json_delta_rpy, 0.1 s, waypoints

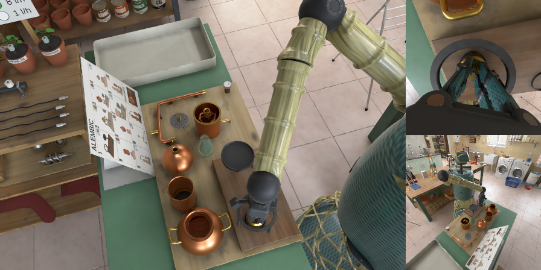R 348 324 859, 1 0 -100, 49 -87 0, 17. Camera 197 649 1903, 39 -36 -85, -75 -66 -6

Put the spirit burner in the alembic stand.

{"arm": {"position": {"x": 0.2, "y": 0.0, "z": -0.8}, "rotation": {"roll": 0.0, "pitch": 0.2, "yaw": 0.0}, "grip": 0.27}}
